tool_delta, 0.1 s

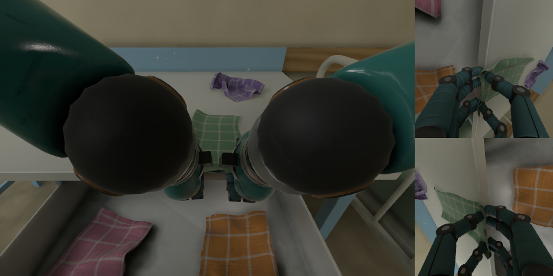R 55 246 250, -6 77 64, -6 64 -77, 0, tips 0 -8 142, 12 8 144, -12 9 144. L -27 243 249, 8 76 64, -7 -64 77, 3, tips 0 11 145, 12 -10 147, -12 -9 147. Base. Head 0 34. Camera 1058, 0 56 83, 100 0 0

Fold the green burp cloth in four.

R500499499500500500500t500502499i500498500m500499500 L500501499500500500497t500496500i500505500m500505500
